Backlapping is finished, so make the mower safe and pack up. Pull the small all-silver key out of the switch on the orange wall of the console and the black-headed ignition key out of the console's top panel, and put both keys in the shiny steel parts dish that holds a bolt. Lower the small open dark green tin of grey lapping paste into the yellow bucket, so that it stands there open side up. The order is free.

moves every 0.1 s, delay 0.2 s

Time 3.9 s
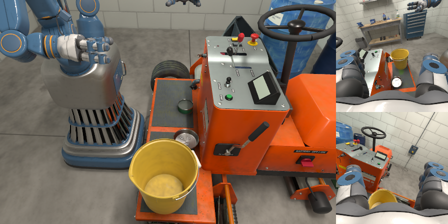C545 R454581390599507514516473405115t500428616i515570617m485570617e386528441 L517599531493507400401512508115t500572616i515429617m485429617e452560586

hold
L500505500501499501500
L500513499502496502500
L500523499504493504500
L500532499507491506500
L501539498509490508500
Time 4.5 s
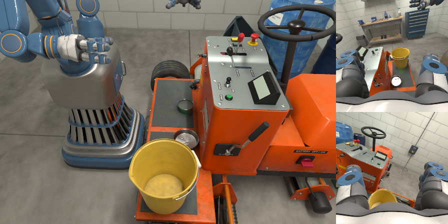C545 R454581390599507514516473405115t500428616i515570617m485570617e386528441 L517603531497509400401510504115t500572616i515429617m485429617e452560586

L502543498510489509500
L501544498511488509500
L501543498512488509500
L501542498512489510500
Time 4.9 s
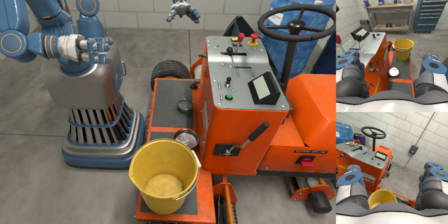C545 R454581390599507514516473405115t500428616i515570617m485570617e386528441 L518621530510523403401498489115t500572616i515429617m485429617e452560587

L501541498512489510500
L501540498513489509500
L501539498513490509500
L501539498513490509500
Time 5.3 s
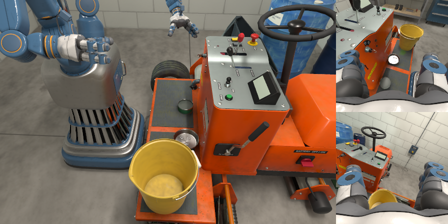C545 R454581391599507514516473405115t500428616i515570617m485570617e386528441 L518640529522542412405488471115t500572616i515429617m485429617e453560585

L501539498514489509500
L501539498514489509500
L501539498513490509500
L501540498513490508500
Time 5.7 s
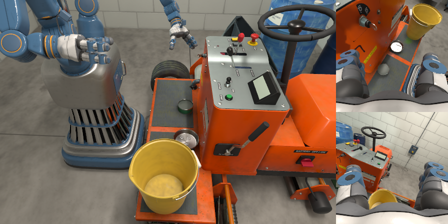C545 R454581391599507514516473405115t500428616i515570617m485570617e386528441 L519657528528562426413483453115t500572616i515429617m485429617e457562580

L501540498514489508500e516511477
L501541497514489507500e517513475
L502543497514489507500e518518476
L502546498514488507500e518524479
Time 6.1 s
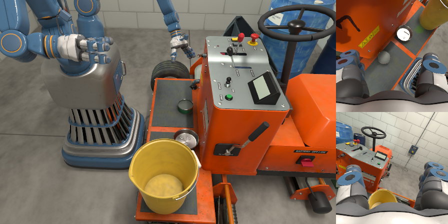C545 R454581391599507514516473405115t500428616i515570617m485570617e386528441 L519675527529578445424484437115t500572616i515429617m485429617e463566572

L502547497514488506500e518529480
L502549496512487504500e516539499
L502551497511487503500e514553517
L501553498507486501500e510563526
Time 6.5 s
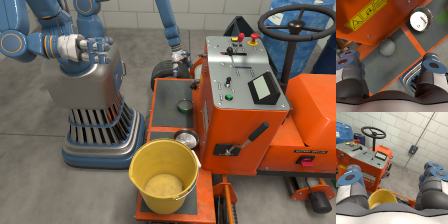C545 R454581390599507514516473405115t500428616i515570617m485570617e386528441 L520696526529590468438492422115t500572616i515429617m485429617e471577562

L501553498503485497500
L504552497499485493500
L504552497496485493500
L503548498497486495500
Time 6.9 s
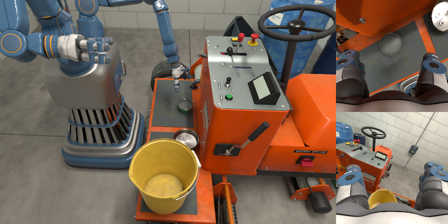C545 R454581390599507514516473405115t500428616i515570617m485570617e386528441 L520719525535592483456499410115t500572616i515429617m485429617e476603570

L502542498499487498500
L501532498501490500500
L500523499502494501500
L500512500501497500500e498513494
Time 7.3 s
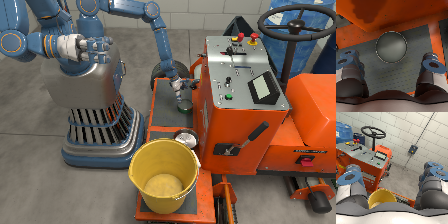C545 R454581390599507514516473405115t500428616i515570617m485570617e386528441 L522739523542590488476499403115t500572616i515429617m485429617e473629572

L501504500e498507500
L500500500500500500500e499502501
hold
hold
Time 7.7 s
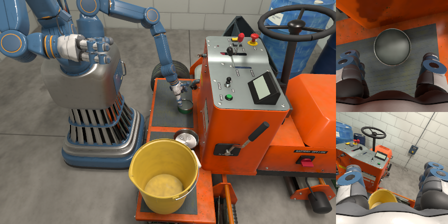C545 R454581391599507514516473405115t500428616i515570617m485570617e386528441 L522744523542590491480500402115t500572616i515429617m485429617e472635569

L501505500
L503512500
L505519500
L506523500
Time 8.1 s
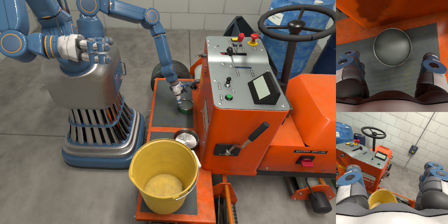C545 R454581391599507514516473405115t500428616i515570617m485570617e386528441 L522746523542591491480500402115t500572616i515429617m485429617e472636569

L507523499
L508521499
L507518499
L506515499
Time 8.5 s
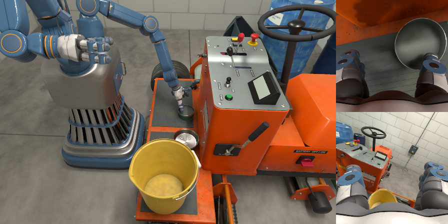C545 R454581390599507514516473405115t500428616i515570617m485570617e386528441 L525755523541591491480500402115t500572616i515429617m485429617e470643562

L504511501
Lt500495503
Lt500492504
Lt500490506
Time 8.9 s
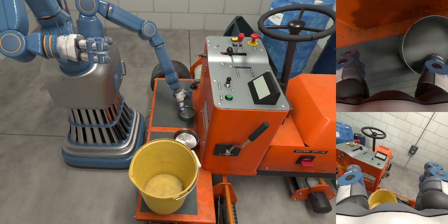C545 R454581391599507514516473405115t500428616i515570617m485570617e386528441 L528759522541590488479497402115t500578612i515429617m485429617e469648557

Lt500489506
L499500502t500487507
L500492501503500500500t500486508
L500483496502501500500t500486507
L499475488501503499500
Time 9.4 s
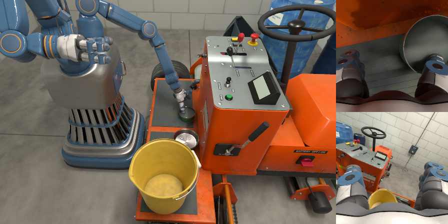C545 R454581390599507514516473405115t500428616i515570617m485570617e386528441 L527759522541590488479497402115t500577613i515429617m485429617e469648557

L496478476501506499500t500501499
L493490465502508500500t500506497
L494503465502508500500t500507497e501504475
L499510475502505500500e497512476
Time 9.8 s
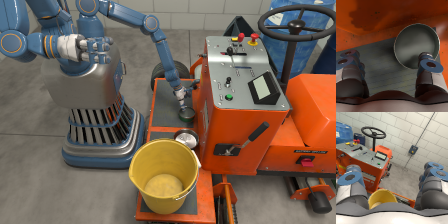C545 R454581391599507514516473405115t500428616i515570617m485570617e386528441 L527751517541590487475498403113t500565619i515429617m485429617e472641559

L504515486501503500500
L507518493
L508517497
L507514498
